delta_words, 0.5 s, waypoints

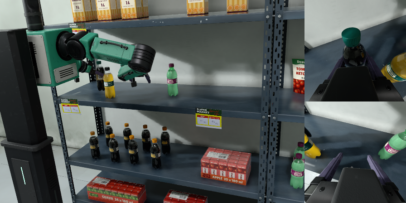R -91 382 1559, 15 61 78, 98 0 -19, 80. L -331 382 1765, 62 53 58, 68 0 -73, 56. Camera 1348, -2 31 95, 100 8 0

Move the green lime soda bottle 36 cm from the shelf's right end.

R right 123 down 2 near 26 tipnear 2 cw 24 tipleft 1 L up 1 close 5
